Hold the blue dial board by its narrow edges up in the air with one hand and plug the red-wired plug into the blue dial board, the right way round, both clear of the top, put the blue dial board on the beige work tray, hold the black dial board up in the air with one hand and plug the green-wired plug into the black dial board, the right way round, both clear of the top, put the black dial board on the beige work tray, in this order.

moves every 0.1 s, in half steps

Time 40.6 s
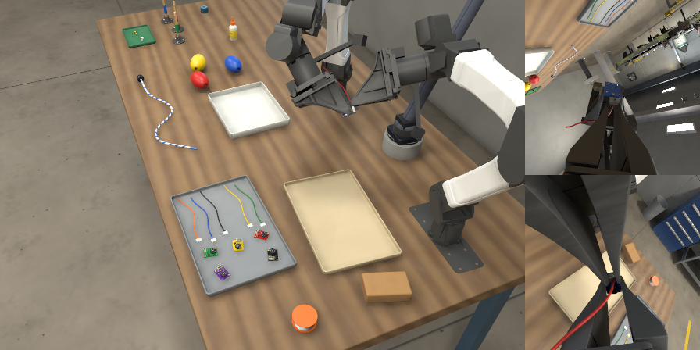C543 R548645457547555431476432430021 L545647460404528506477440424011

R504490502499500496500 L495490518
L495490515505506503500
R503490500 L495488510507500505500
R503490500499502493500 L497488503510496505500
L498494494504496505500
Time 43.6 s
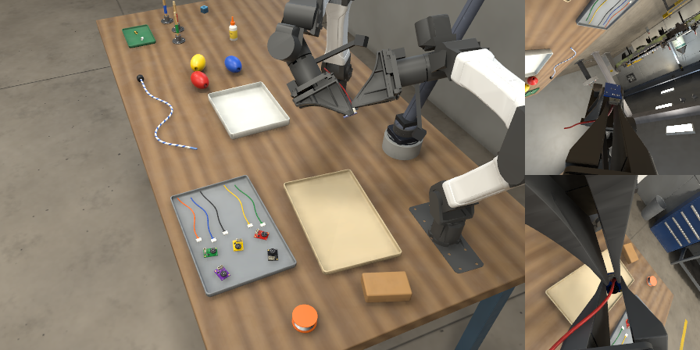C543 R548644457546555430478431431021 L545648459404529504478439424011

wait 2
R498480507499502496500 L502506466477494501500
R502460511494502490500 L505520439459492496500
R506440519486496491500 L512534420445492489500
R509424529481492493500 L517548408434492483500
R512414532479492489500 L518546399431488486500
R512406535481494485500 L517542395431484488500
R513406536480492486500 L518546391426486485500
R513414533478490490500 L520550395423492482500
R511442522485492495500 L515536429446496487500
R506472510493496498500 L508520466472500493500
R504486505497498500500 L504508486489502496500
R501496502500500500500 L502500499499502498500
R501498502 L501498502
L502500499499502498500
L502500499
hold
R500492503 L502502493494502500500
R501476504498502494500 L506510468477496499500
R504458510494502490500 L510520441459492496500
R509442519486496491500 L514536422445492489500
R512426529479490494500 L519550406436490484500
R513416533479492489500 L518548399433488487500
R515408535481494485500 L517542395431484488500
R515408538480492486500 L518546391426488485500
R516414536478490490500 L521548396423492482500
R513444523485492495500 L513536430448496487500
R508474512492496497500 L508520466475500493500
R505488506496498498500 L502508487489502496500
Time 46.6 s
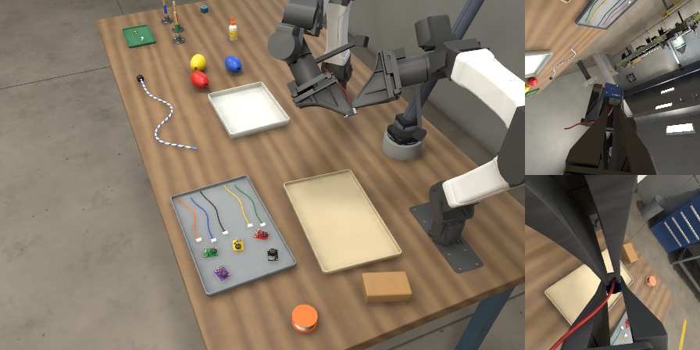C543 R548644456546554430478431432021 L545648458404529504478438425011

R503496500500500500500 L500500500499504498500
R503498500 L500498503500504500500
hold
hold
L497492508503504500500
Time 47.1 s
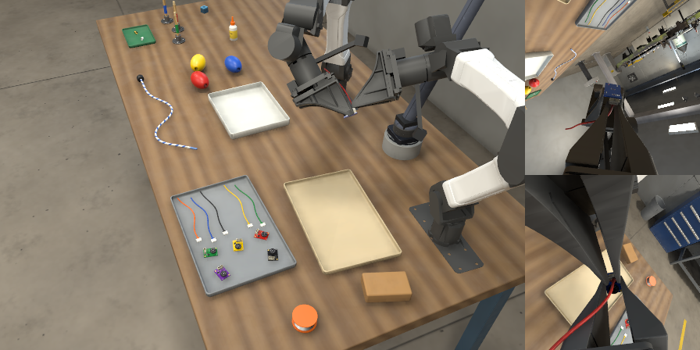C543 R548644456546555430478431431021 L545648459404529505477438425011

R500494500499502498500 L495488515504506502500
R499494498 L495486518505506503500
R499494498500502497500 L493484517
R497496497502504499500 L495482512511500506500
R495498497502506499500 L495484504511496506500
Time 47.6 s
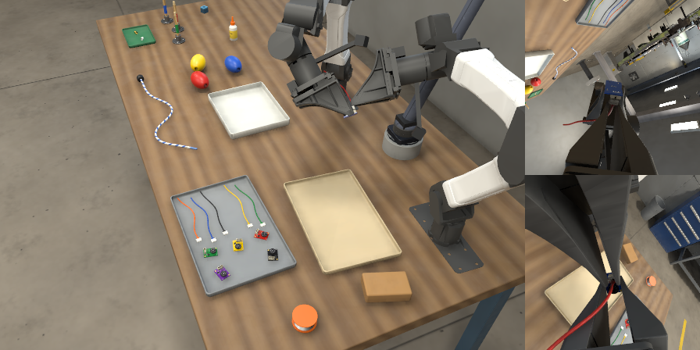C543 R548644456546555430478431431021 L545647460404528506477437426011

L497490497507494505500
L499494490503494503500
L499496490500494503500
hold
hold
L501498489501494502500
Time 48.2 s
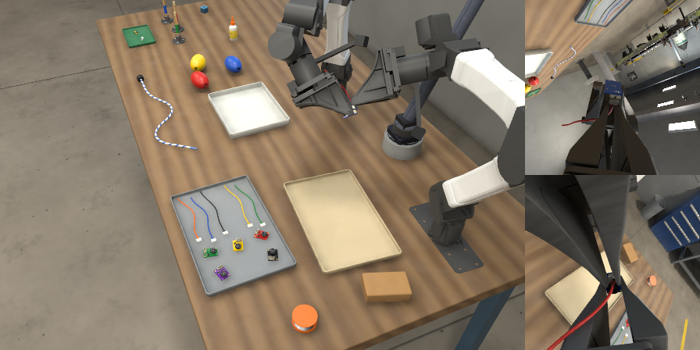C543 R548644456546555430477432431021 L545646460404528506478438425011

R495500497501504502500 L501498486
R495500497498502504500 L500500484
R496502498498502507500 L501500483498494501500
L501504480497494500500
R496500498 L503506476493492498500
R497494500497500505500 L505512469487492498500
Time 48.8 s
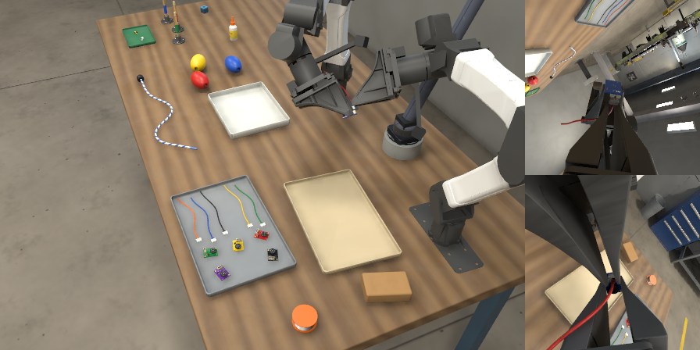C543 R548645456545555430477432431021 L545647460404528505478438424011

R497486503493500504500 L507516459479492497500
R498470510490498501500 L510522441466490495500
R500450518484496500500 L514532422451488493500
R504432529479492497500 L516538403438486490500
R506416534478492496500 L520542389427484487500
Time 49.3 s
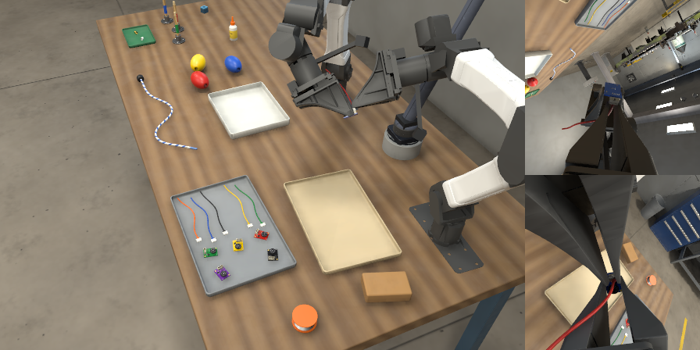C543 R548644456545555430477431431021 L545647458404528504478438425011

R509414537476490494500 L520544387424484487500
R508420536479492494500 L518542393427486487500
R504446526486494496500 L510528427448490492500
R500474516494498500500 L502512463472494498500
R498488510497500503500 L500500482486496502500
R495498504500502503500 L496492493495498504500
R495500504 L496492495497498505500
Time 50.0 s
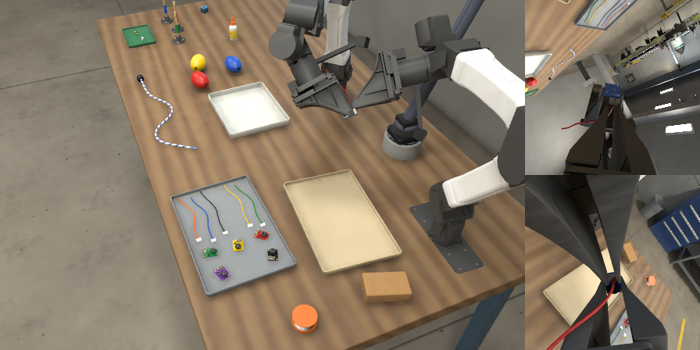C543 R548644456545555430478430432021 L546648458404529503479439424011

R494498505500502503500
R494498505
hold
R494496505 L496496490495498504500
R499484508496494495500 L499504477486496502500
R502472511494488490500 L500512463475494498500
R503470513492486485500 L501514459473494500500
R505472512494484481500
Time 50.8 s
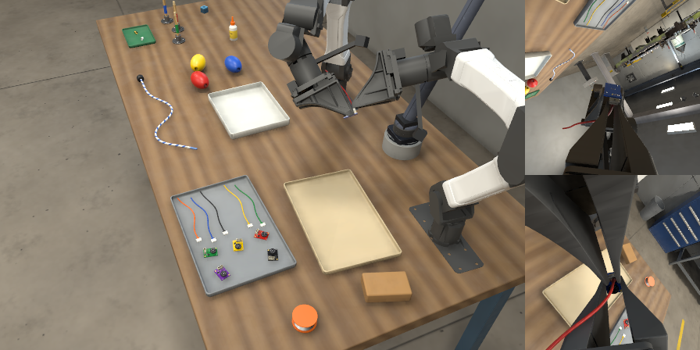C543 R548644456545554429478430432021 L545647458404528504479437425011

R505472512494484481500 L501516459
R505474512494484481500
R504474510
R503470513495488486500 L503516460475492498500
R505458517492488485500 L508522445468490496500
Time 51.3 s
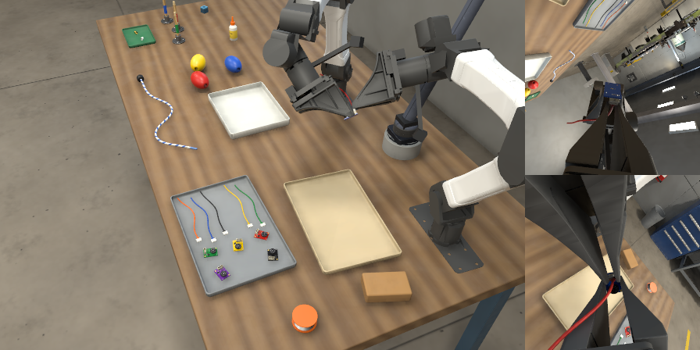C543 R548645456552551431478430432021 L545648458404528504478436426011

R506442522488488484500 L512532426457486493500
R508424530486486481500 L517540408443484489500
R510406539482484479500 L520544392431484486500
R512402540479484479500 L520544389429484485500
hold
